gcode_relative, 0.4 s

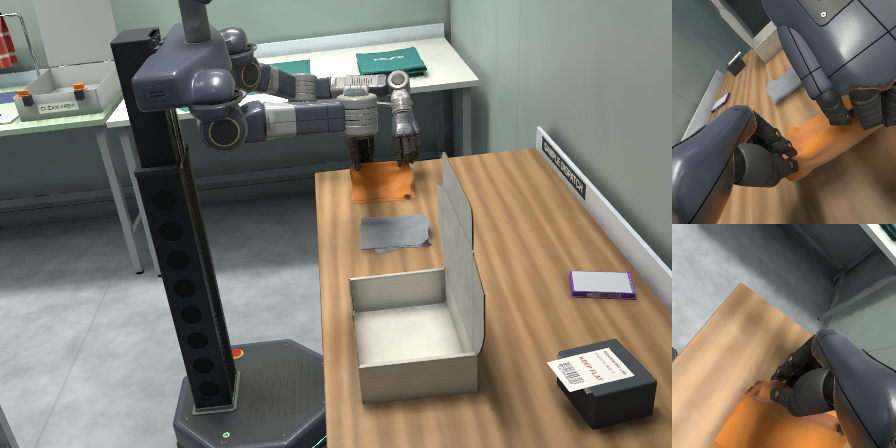R 383 193 74, -2 -21 -98, 4 98 -21, 0, tips 15 35 125, 22 51 126, 2 50 126, -12 48 122, -28 49 109. L 515 188 72, -1 -21 -98, 4 98 -21, 0, tips 17 -40 125, 23 -54 127, 3 -52 124, -12 -47 122, -28 -49 109. Base. Camera 312 -1643 860, 0 88 -47, 99 -5 -10

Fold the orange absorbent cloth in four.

T1 G91 G1 X3.4 Y60.0 Z-42.8 A1.4 B-0.1 C0.1 S0.0
T2 G91 G1 X2.6 Y59.8 Z-42.7 A1.3 B-0.1 C0.0 S0.0
